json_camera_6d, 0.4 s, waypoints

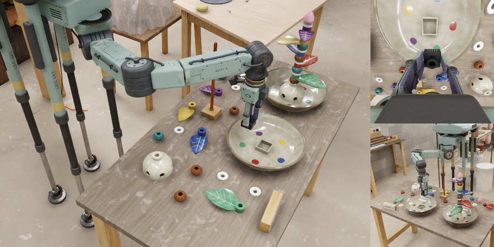R 220 -22 1319, 0 74 67, -53 57 -63, 39. Base. Camera 998, 0 -74 -67
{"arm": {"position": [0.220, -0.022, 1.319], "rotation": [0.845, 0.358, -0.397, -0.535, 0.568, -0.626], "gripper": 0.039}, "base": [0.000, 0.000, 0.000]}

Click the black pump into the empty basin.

{"arm": {"position": [0.292, 0.012, 1.299], "rotation": [0.837, 0.364, -0.407, -0.547, 0.558, -0.624], "gripper": 0.028}, "base": [0.000, 0.000, 0.000]}
